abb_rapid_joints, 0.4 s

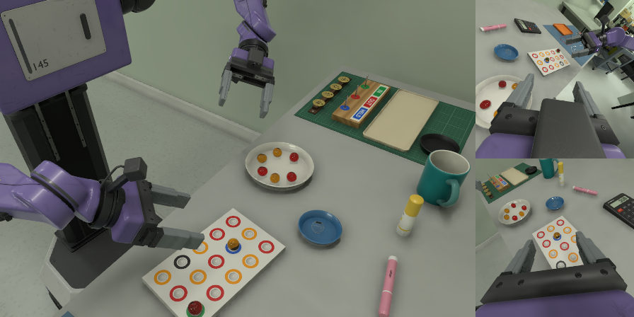R joints 93 50 76 95 115 31 -46, 616 -89 128, 40 73 -56, 88 -48 0, 80. L joints 154 26 -7 124 99 -54 -117, 506 176 177, 50 -78 -38, -72 -62 32, 80. Torso joints 696. Camera 954 -339 612, -51 56 -65, 74 67 0
T_ROB_R: MoveAbsJ [92.6,49.8,76.3,94.6,114.8,31.3,-46.5], vmax, fine, tool0;
T_ROB_R: g_MoveTo 80.1;
T_ROB_L: MoveAbsJ [153.7,25.5,-7.1,123.8,98.6,-54.3,-117.3], vmax, fine, tool0;
T_ROB_L: g_MoveTo 80.3;
Set_torso [695.6];

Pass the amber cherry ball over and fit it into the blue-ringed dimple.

Stop;
